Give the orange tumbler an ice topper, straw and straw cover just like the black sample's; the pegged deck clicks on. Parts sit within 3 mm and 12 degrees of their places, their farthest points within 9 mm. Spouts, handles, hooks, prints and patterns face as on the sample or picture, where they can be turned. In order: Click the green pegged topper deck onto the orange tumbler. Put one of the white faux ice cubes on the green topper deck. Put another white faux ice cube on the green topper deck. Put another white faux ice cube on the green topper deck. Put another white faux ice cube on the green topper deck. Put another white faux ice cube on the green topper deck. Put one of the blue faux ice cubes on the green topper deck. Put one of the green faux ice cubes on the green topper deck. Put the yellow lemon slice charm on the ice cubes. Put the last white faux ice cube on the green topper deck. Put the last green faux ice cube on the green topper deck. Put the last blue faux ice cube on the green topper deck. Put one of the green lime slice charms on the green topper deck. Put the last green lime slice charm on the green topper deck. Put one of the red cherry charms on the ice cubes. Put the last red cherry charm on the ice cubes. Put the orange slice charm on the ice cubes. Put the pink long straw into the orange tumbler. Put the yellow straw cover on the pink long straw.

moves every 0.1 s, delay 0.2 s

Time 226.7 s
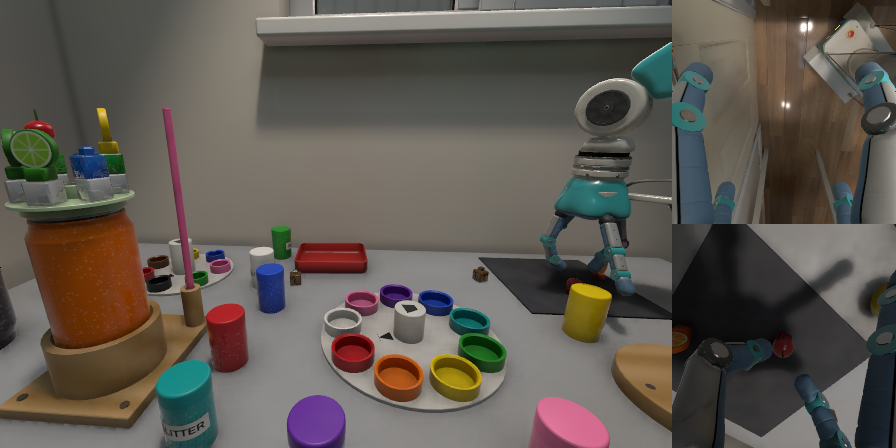C517 R589551351501600500401501514029t500479623i591500613m500522623r407500611e621454301 L398479237500600499574500567126t500573623i573500623m500427623r427500623e379456175 E458516

R501512500500498501500m500496500
R501508500t500504500
R501504500t500505500m500496500
R500501500i501500499m500496500
Rt500504500m500496500
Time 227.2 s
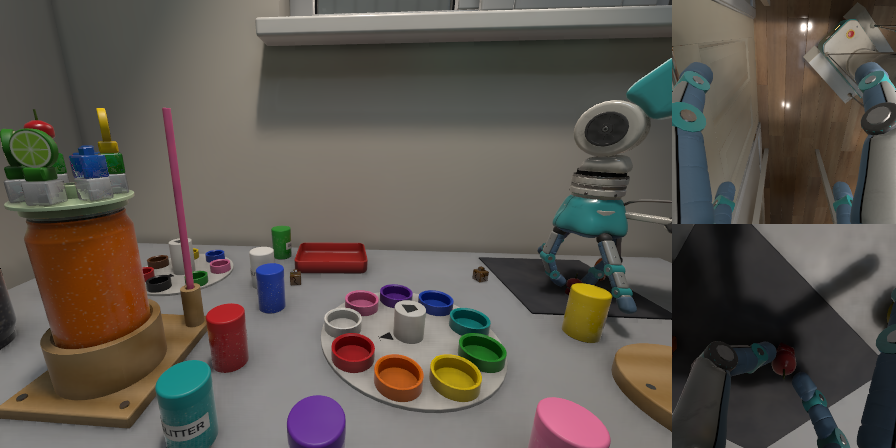C517 R590557351500600501401500512022t500483623i596500609m500518623r407500611e619456304 L398479237500600499574500567126t500573623i573500623m500427623r427500623e379456175 E458516

Rt500501500m500499500
Rt500508496i499500501m500488494r498500498
Rt500515492i495500504m500479488r501500501
Rt500509495m500486493r504500503
R500495499t500509495i495500504r505500504
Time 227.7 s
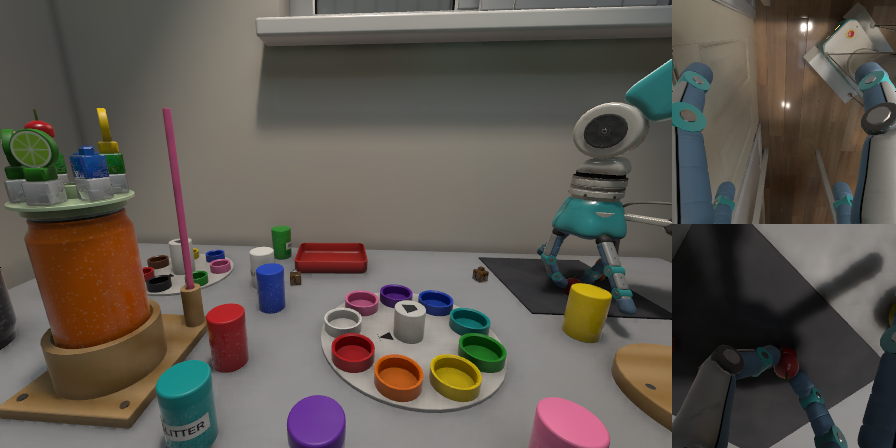C517 R590558351500600501401500512014t500487623i596500609m500514622r407500612e619456305 L398479237500600499574500567126t500573623i573500623m500427623r427500623e379456175 E458516

R500489499t500509495i495500504m500487493r505500504
R501478498t500510495i495500504m500486493r505500504
R502469497500501501500t500510494i494500504m500485492
R502459494500502501500t500511494i494500504e510494475
R502453492500503500500i494500504m500484492e511494471
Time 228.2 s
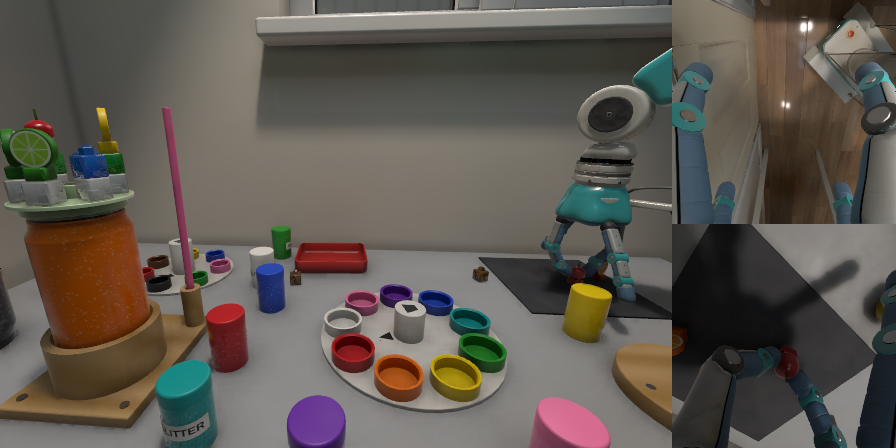C517 R590551351500600501401500512013t500488622i588500615m500514622r414500617e620455302 L398479237500600499574500567126t500573623i573500623m500427623r427500623e379456175 E458516

R503449489500503500500t500513493i494500503m500482490e509494470
R504448487500504500500t500515491i496500502m500479487e507494470
R504447487499504500500t500516490m500477485e506495473
R504447487499504500500t500518489i497500502m500475483e504496477
R503448487500505500500t500519488i496500502m500473482e503496480
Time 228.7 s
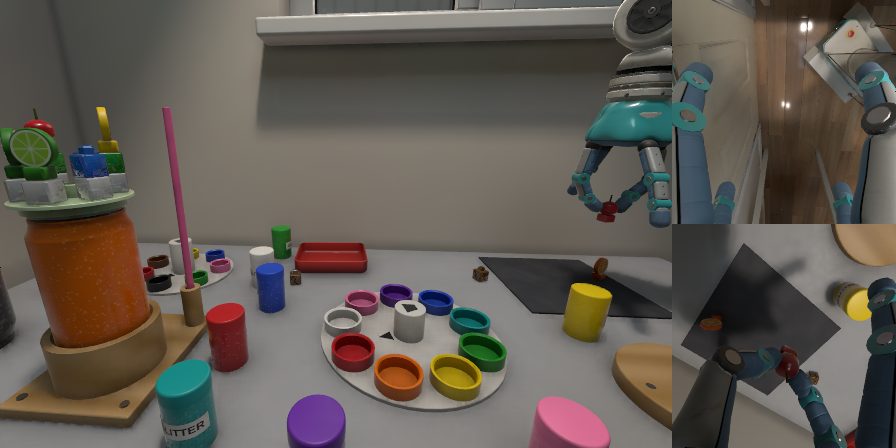C517 R591524346499600501402499518012t500488622i580500620m500514622r415500618e626451286 L398479237500600499574500567126t500573623i573500623m500427623r427500623e379456175 E458516

R500450487500505500500i497500501e501497485
R491459487500504500500t500518488i499500500
R480470486499504500500i499500500m500474482
R467482486499504500500
R457492486500504500500
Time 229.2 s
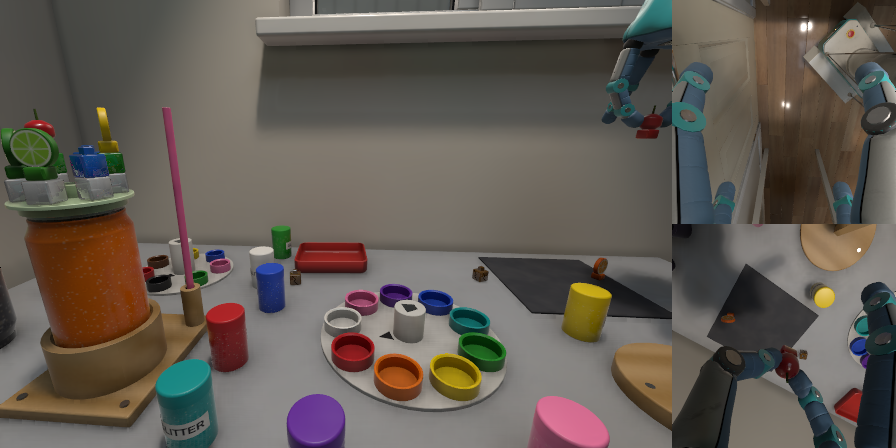C517 R589499339500600501404499526011t500489622i577500621m500513622r415500618e627449276 L398479237500600499574500567126t500573623i573500623m500427623r427500623e379456175 E458516

R452497485500505500500
R449499484500505500500
R448500485500504500500
R449500485500504501500
R449499485500505501500
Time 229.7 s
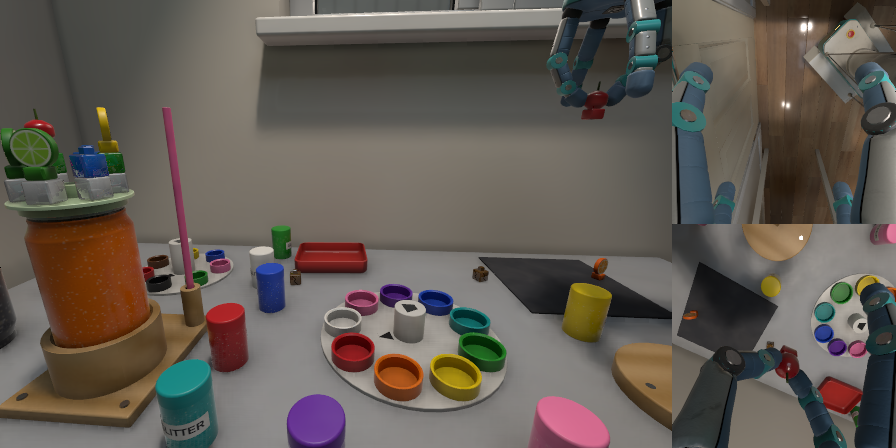C517 R564496330501600501406500534011t500489622i576500622m500513622r415500618e623447286 L398479237500600499574500567126t500573623i573500623m500427623r427500623e379456175 E458516

R449499485500505500500
R448499485500505501500
R448499485500505501500e450527564
R448499485500504501500e440522555
R447499484500504501500
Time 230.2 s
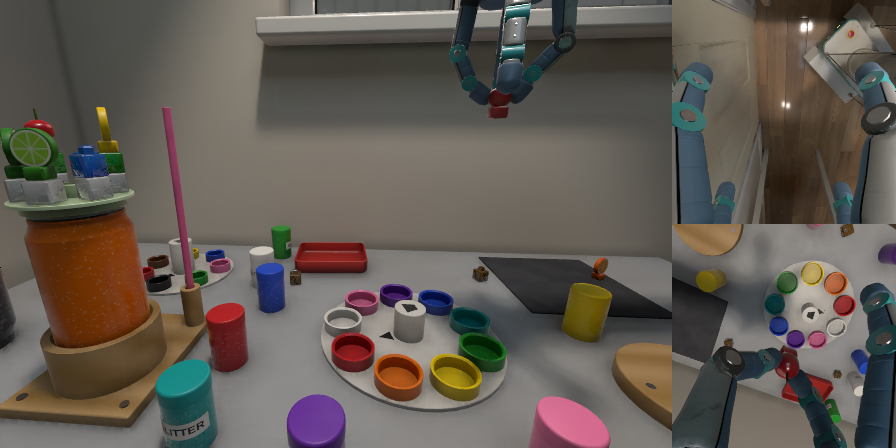C517 R535496322500600501409500542011t500489622i576500622m500513622r415500618e609455317 L398479237500600499574500567126t500573623i573500623m500427623r427500623e379456175 E458516

R448500483499505500500
R449499484499505500500e436502522
R449499484500504501500e441492511
R449499484500504501500
R448499487500504501500e444493501
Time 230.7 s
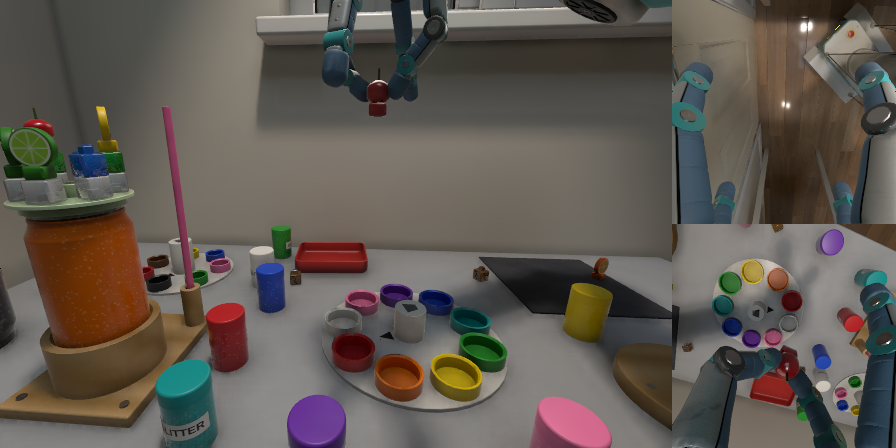C517 R506496314501600500413501549011t500489622i576500622m500513622r415500618e574462339 L398479237500600499574500567126t500573623i573500623m500427623r427500623e379456175 E458516

R447499491500504501500e449490496
R447498495500504501500e451493493
R448499498500505500500e453498491
R448499500500505500500
R449499501500504501500
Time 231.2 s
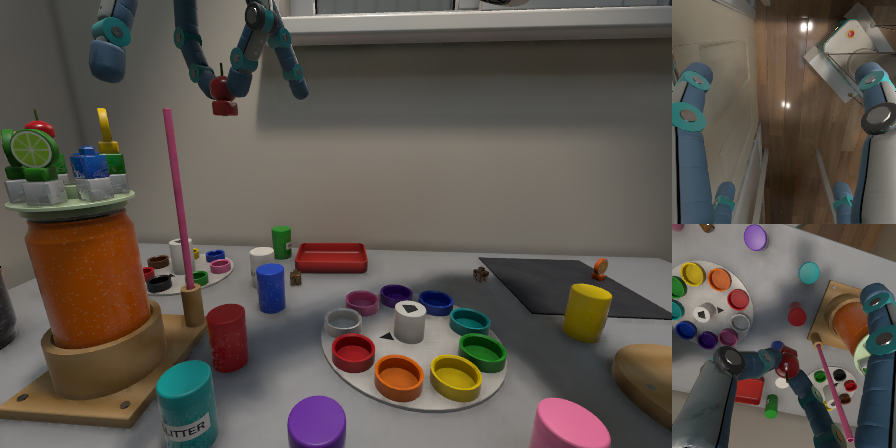C517 R477496309501600500417501556011t500489622i576500622m500513622r415500618e543458339 L398479237500600499574500567126t500573623i573500623m500427623r427500623e379456175 E458516

R454502502500503501500
R464506501500503501500
R476508500
R487508500
R496506500
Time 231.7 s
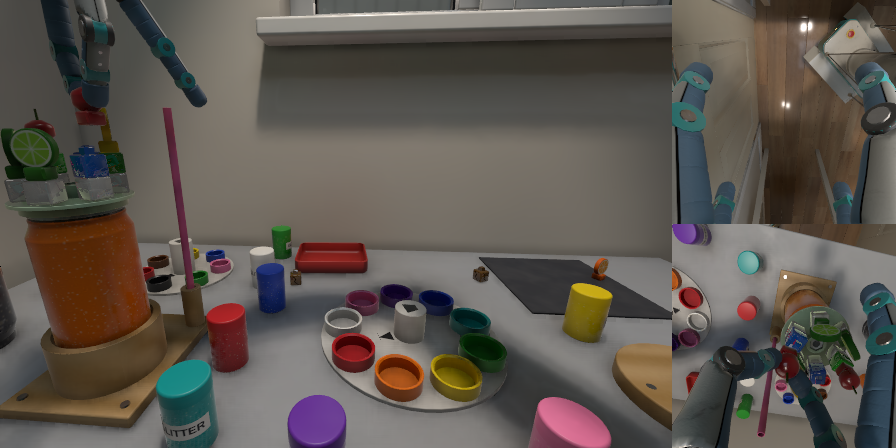C517 R452499309501600499422501562011t500489622i576500622m500513622r415500618e521459332 L398479237500600499574500567126t500573623i573500623m500427623r427500623e379456175 E458516

R500503500
hold
hold
hold
hold
hold
